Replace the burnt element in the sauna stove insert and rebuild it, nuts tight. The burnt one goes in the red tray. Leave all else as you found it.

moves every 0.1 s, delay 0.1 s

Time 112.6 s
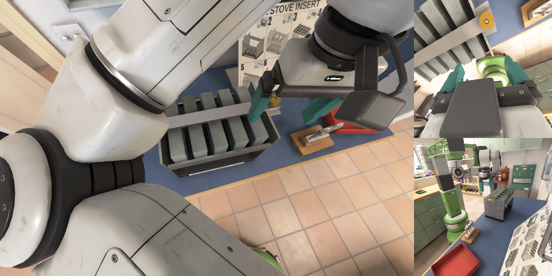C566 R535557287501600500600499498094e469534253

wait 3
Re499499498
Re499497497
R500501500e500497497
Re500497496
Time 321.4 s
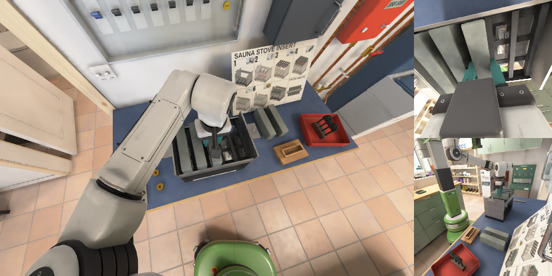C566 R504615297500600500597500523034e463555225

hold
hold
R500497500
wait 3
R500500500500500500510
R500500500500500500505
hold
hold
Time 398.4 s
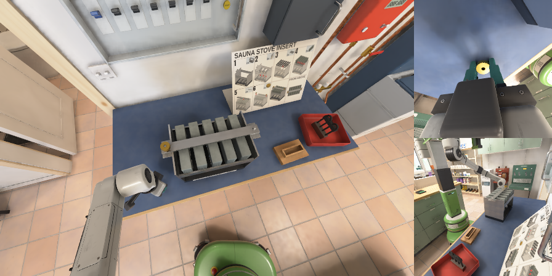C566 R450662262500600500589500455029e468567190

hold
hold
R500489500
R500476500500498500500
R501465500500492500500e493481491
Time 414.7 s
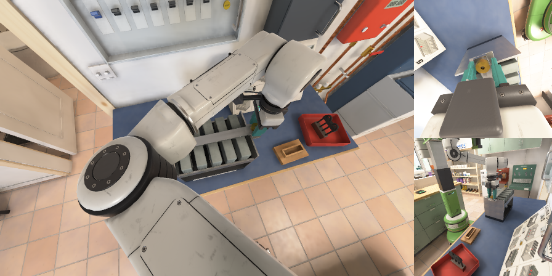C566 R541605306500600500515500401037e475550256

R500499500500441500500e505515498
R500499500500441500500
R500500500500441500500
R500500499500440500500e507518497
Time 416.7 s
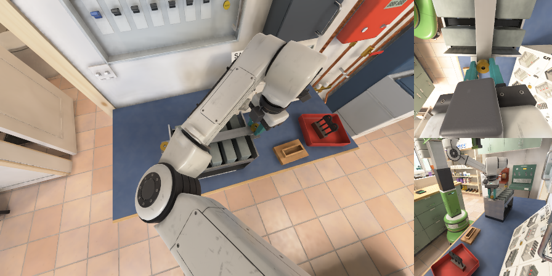C566 R541605306500600500457500590029e483570253

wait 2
R500500500500516500500e487474505
R500500499499534500500e480457509
R499500499499547500500
R499500499500555501500e492476505
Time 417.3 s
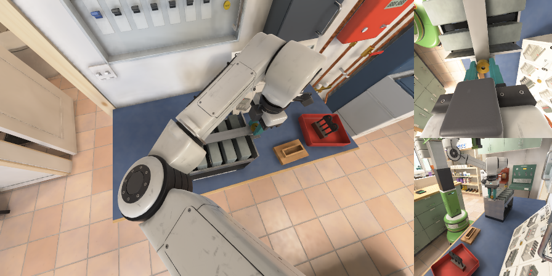C566 R541605306500600500480500598029e478561255

R500500499500559501500
R500500499499560501500
R500500499499560501500e496482504
R500500499499560501500
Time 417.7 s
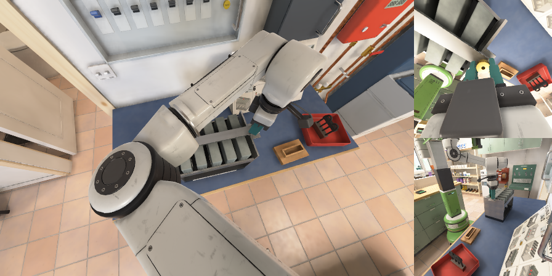C566 R541605306500600501559499580029e476552256

R500500499499560501500
R500500499499560501500e497483504
R500500499499559501500
R499500499499559501490
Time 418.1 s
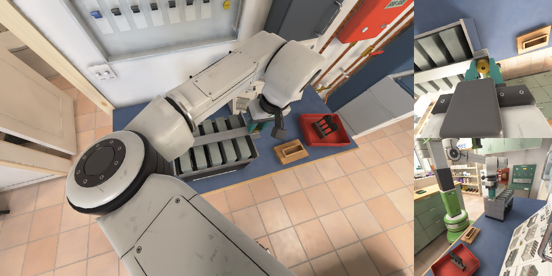C566 R541605306501600501600499504029e474545257

R500500499499558501500
R500500499500557501500
R500500499500558501500
R500500499500559501500
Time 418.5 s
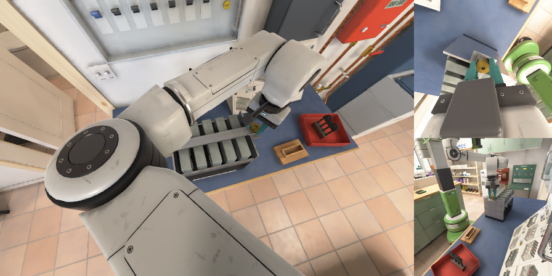C566 R541605306501600500568500427029e474541258

R500500499500559501500
R500500499500559501500e500489503
R499500499500558501500
R499500499500557501500e500503499
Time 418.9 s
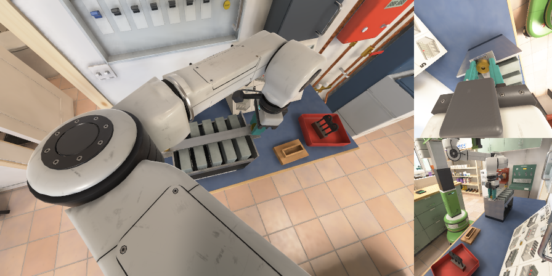C566 R541605306500600500487500401029e474537259

R500500499500558501500
R500500499499559500500
R500500499499558501500
R500500499500557501500e500497501
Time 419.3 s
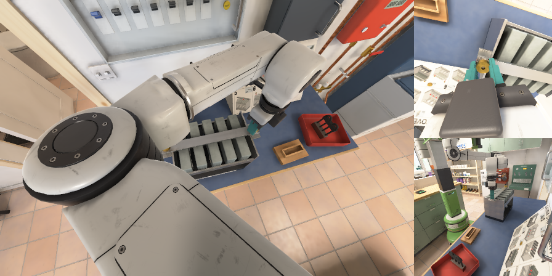C566 R541605306500600500416500445029e474537259

R500500499500551501500
R499500499499542501510e501505500
R499500499499530501508
R500500499500519501500
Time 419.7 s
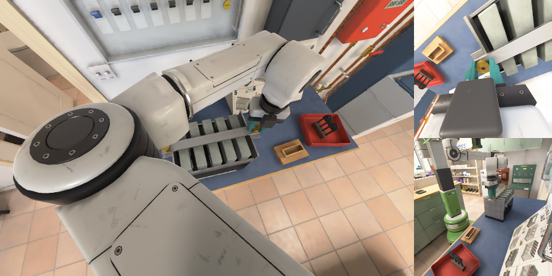C566 R541605306500600500401500517029e474537259

R500500499500509500500
R500499500500503500500
hold
hold
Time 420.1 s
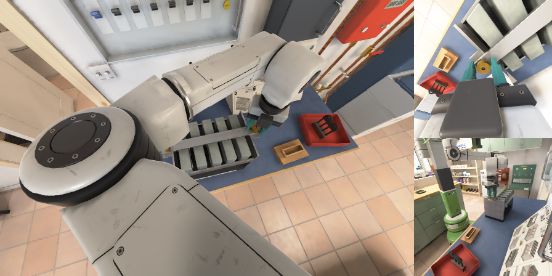C566 R541605306500600500406500534037e474537259

hold
hold
R500500500500484500500
R500500500500467500500
R500500500500454500500
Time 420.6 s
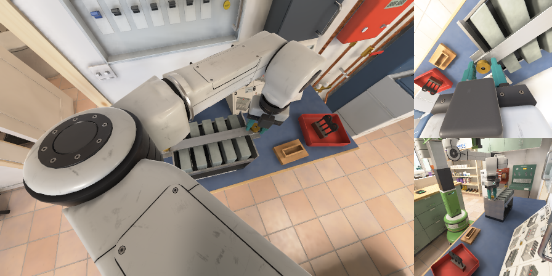C566 R541605306500600500402500519037e474537259

R500499500500445500500e501508499
R500499500501441500500
R500500500501441500500
R500500500500441500500
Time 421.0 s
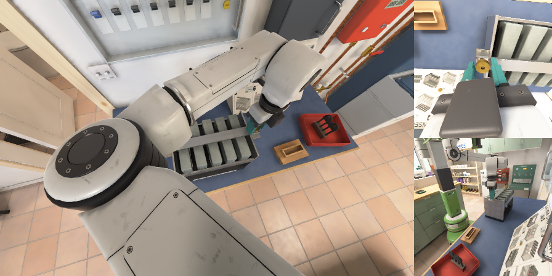C566 R541605306500600500419500442037e474541258

R500500500500441500500e502512498
R500500499500441500500
R500500500501441500500
R500500500500441500500e503515497
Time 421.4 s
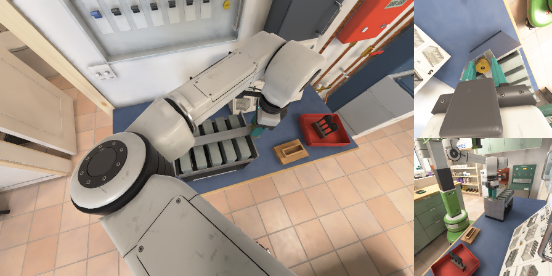C566 R541605306500600500493500400037e475548257

R500499500500441500500
R500500500500441500500
R501500499500441500500e505517497
R500500500500440500500
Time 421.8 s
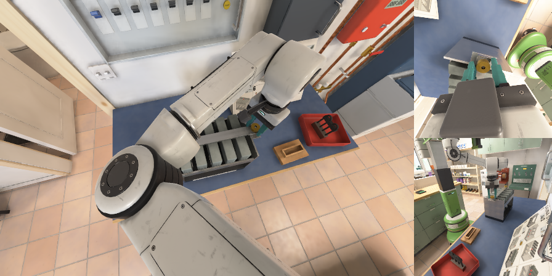C566 R541605306500600500573500431037e476555255

R500499500501441500500
R500500500501441500500e508518496
R500500500500441500500
R500500500500441500500
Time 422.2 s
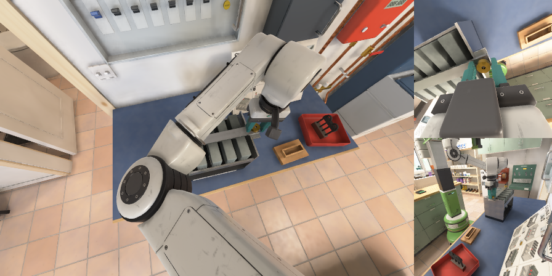C566 R541605306500600501599500513037e479563254

R500500499500441500500e511521497
R501500499500441500500
R500500500500441500500
R500500500500441500500e512517497
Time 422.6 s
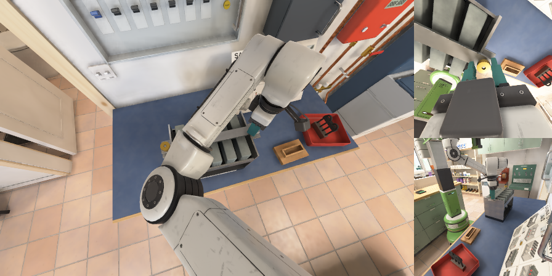C566 R541605306500600500553500585037e484572252

R501500500501442500500e505506499
R501499500501451501500e496494501
R500499499500462500484e490485503
R499500500500474500500e489483503
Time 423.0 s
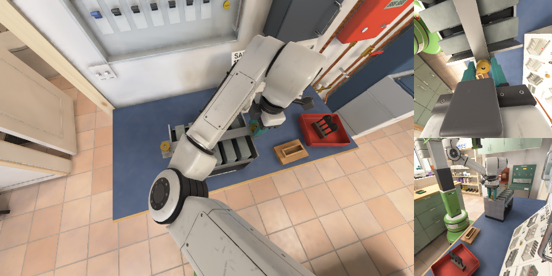C566 R541605306500600500478500598037e486576252

R500500500500484500500e492487503
R501499500500492500500
hold
hold
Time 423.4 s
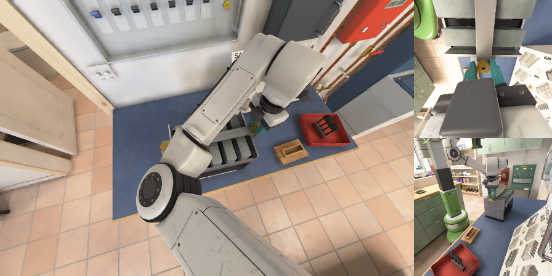C566 R541605306500600500458500591030e483570253

hold
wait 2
R500500500500516500500e485473504
R500500500500533500500e479457508
R500500500500546500500e485465506
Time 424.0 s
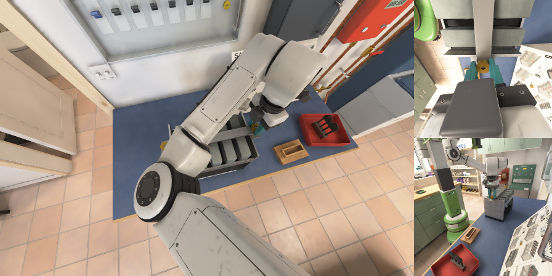C566 R541605306500600500466500594029e481566254

R500500499500555500500
R500500499499559500500e494480504
R500500499499559501500
R500500499499559501500
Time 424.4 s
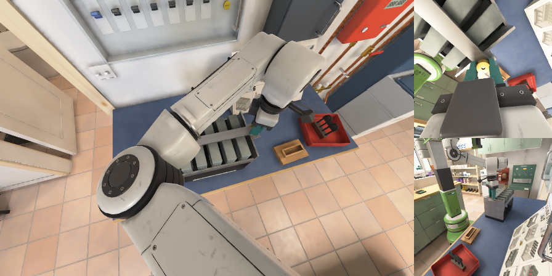C566 R541605306500600500541500591029e476554256

R500500499499559500500e497483504
R500500499499559500500
R500500499499560501500
R500500499499560501500e499485505
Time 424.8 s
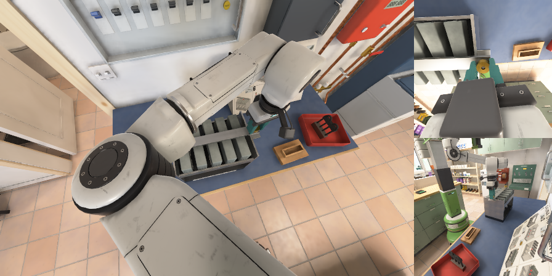C566 R541606306501600500596499526029e475547257

R500500499499559501500
R500500499500558501500
R500500499500557501500
R500500499500557501500
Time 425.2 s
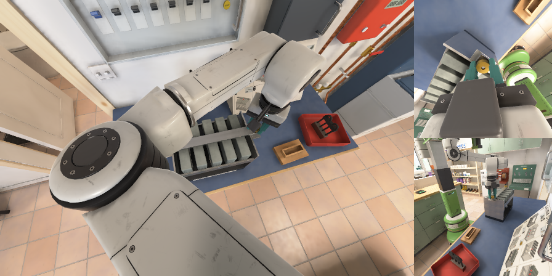C566 R541605306501600500582500442029e474542258

R500500499500558501500
R500500499500559501500
R500500499500560501500
R499500499500559501500
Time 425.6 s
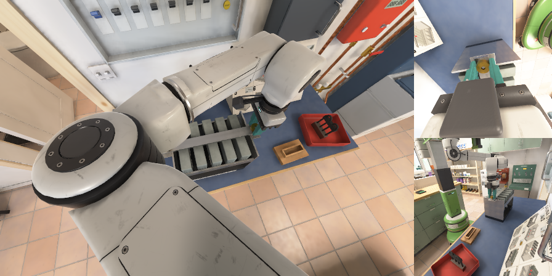C566 R541606306501600500510500400029e474539259

R499500499500557501500e500503499
R500500499499557501500
R500500499499558501500
R500500500499558501500
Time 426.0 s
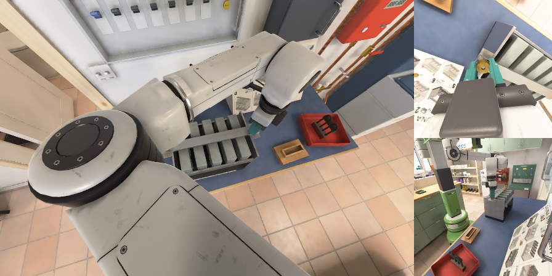C566 R541606306500600500431500428029e474538259

R500500500499557500500
R500500500499551500500
R499500500500542500510e500503499
R499500500500530500508
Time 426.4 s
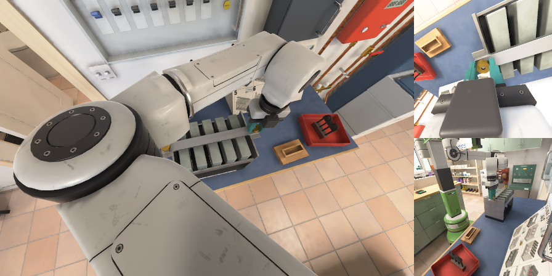C566 R541606306500600500400500502029e474535260

R500500500500519501500
R500500500500509501500
R500500499500503500500
hold
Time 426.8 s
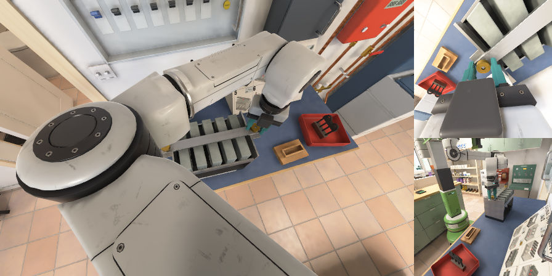C566 R541606306500600500406500534037e474536260

R500499500
hold
hold
R500500500500484500500
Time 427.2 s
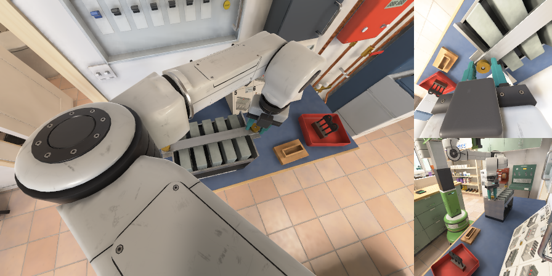C566 R541606306500600500406500534037e474536260

R500500500500467500500
R500500499500454500500
R500499500501445500500
R500499500501441500500
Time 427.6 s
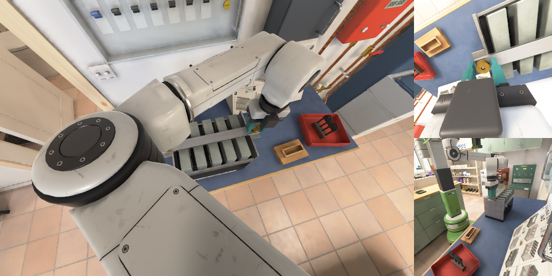C566 R541606306500600500402500482037e474539259

R501500500500441500500
R500500500500441500500e502512498
R500500500500441500500
R500500499501441500500
